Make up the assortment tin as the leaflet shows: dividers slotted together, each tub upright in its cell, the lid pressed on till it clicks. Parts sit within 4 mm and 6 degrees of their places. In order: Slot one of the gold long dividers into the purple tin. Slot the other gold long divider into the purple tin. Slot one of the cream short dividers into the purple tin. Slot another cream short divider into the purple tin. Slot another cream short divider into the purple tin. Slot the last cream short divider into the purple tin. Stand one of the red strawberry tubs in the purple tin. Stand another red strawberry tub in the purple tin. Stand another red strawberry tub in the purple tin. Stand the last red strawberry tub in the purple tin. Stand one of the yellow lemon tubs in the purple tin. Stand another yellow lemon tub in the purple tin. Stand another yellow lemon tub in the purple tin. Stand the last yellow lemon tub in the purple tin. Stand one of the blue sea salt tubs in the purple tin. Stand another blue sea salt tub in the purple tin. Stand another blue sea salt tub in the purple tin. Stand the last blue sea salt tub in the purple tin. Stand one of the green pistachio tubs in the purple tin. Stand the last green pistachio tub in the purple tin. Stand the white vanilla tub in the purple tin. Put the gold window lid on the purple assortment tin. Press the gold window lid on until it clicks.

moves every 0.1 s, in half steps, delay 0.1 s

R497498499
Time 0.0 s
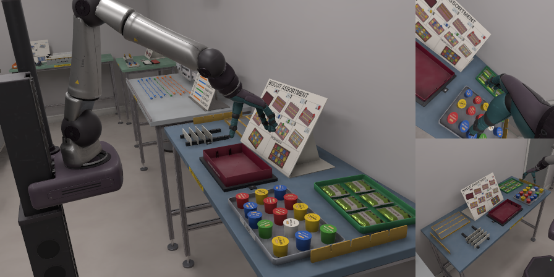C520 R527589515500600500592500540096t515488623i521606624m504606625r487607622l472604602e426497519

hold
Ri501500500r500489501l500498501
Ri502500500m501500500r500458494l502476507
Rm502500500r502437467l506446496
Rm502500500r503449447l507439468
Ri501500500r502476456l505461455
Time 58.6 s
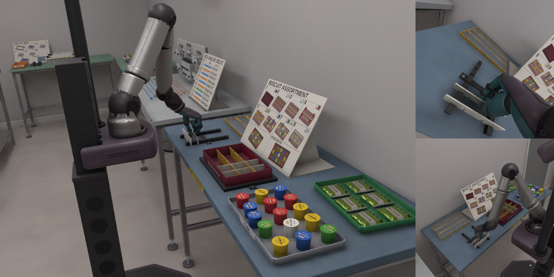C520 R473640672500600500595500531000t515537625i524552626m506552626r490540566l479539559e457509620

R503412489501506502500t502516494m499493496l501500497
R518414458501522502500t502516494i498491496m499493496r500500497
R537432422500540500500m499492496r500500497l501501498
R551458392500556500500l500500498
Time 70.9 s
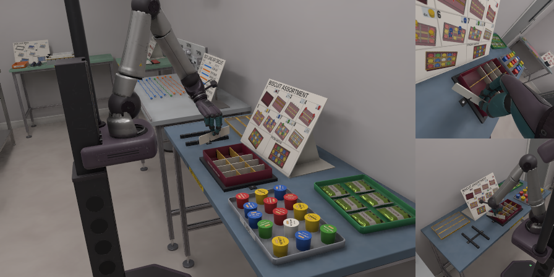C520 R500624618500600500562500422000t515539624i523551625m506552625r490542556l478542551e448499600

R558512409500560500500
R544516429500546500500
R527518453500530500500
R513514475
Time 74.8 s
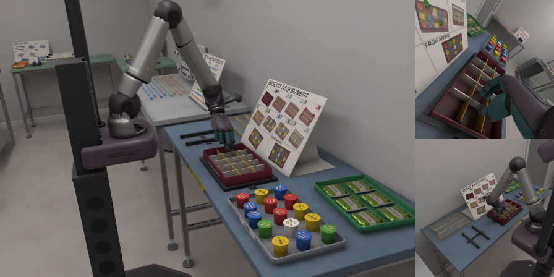C520 R511632603500600495529495404016t515531624i523563625m506562625r490540565l479539559e464507602

R499478498
hold
hold
hold
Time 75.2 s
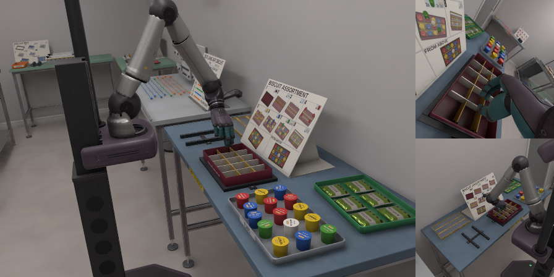C520 R511630603500600494529495404016t515531624i523563625m506562625r490540566l478539560e462506601

hold
Rt500495502i500506502m500497498
Rt499482503i498520503m499486486
Rt500468501i498534501m499480467
Rt501464498i495535497m500488459
Rt501473496i494523495m501497468
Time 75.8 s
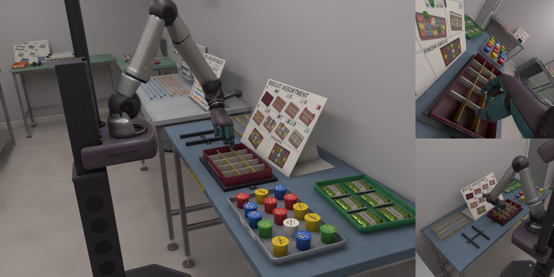C520 R511630603500600494529495404043t515508627i522590628m505544601r490540566l478539560e462506601

Ri494510497m501501483
Rm501500493
hold
Rm500500498
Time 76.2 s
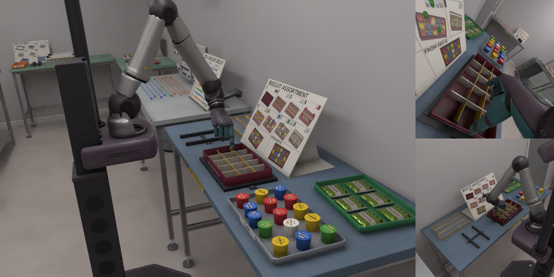C520 R511630603500600494529495404071t515488623i516605624m506544576r490540566l478539560e462506601

hold
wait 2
R500498481500496500500t500508502i500492502
R503498457500492500500t500516500i500483498
R506498418502484499500t500516499i500484497
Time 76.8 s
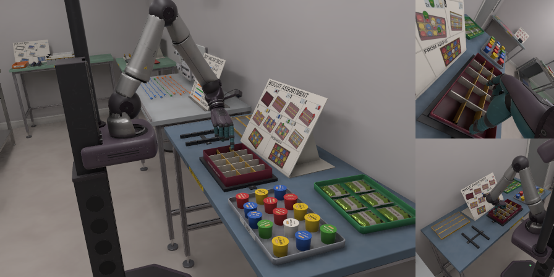C520 R511630601500600494530495405060t515495624i515596625m506544574r490540566l478539560e462505600

R508500386502476499500t500511495i500488491
R511498361502470499500t500510490i501489485
R511500349503468501500t500511485i500495492
R511498344503466501500t499505491i500497493
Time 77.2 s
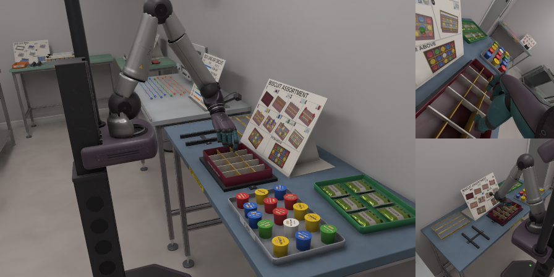C520 R513630581500600496544496410034t516512614i516579611m506544574r490540566l478539560e458502593

R511498343503466501500t500504492i500498496
R511498343502466499500t500501500i500498499
R511498343502466499500t500502497i500499498
R511498344502466499500t500502500i500498499l501500499
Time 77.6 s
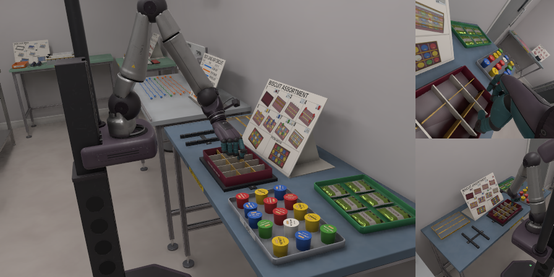C520 R516630557501600497560497420030t516516609i516578609m506544574r490540566l478539560e455501585

R509498345503468501500t500500499i500501500l501500500
R509500345503468501500t500502499i500498499m500500499l500500499
R508502348503468501500t500500499i500501500m500499500l500500501
R506508355502470499500
